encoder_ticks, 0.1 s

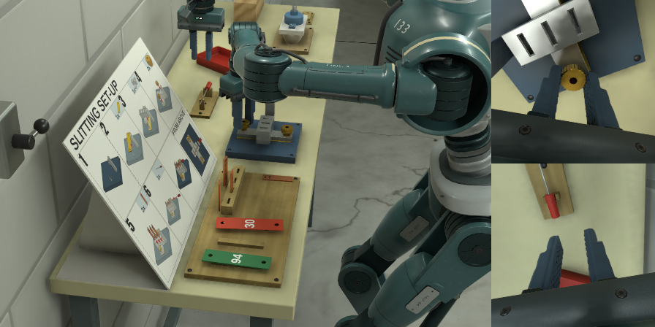R joints 99 37 -105 62 -79 84 -66, 589 -301 108, 1 0 -100, 100 -1 1, 25. L joints 90 2 -98 80 -89 82 -139, 444 -65 54, 0 0 -100, 60 80 0, 26. Torso joints 391. Base. Camera 216 1493 891, 12 -85 -52, -99 -15 1
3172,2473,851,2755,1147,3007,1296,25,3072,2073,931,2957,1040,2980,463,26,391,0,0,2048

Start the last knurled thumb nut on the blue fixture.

3172,2472,851,2753,1147,3007,1295,25,3067,2075,931,2959,1034,2979,191,41,391,0,0,2048
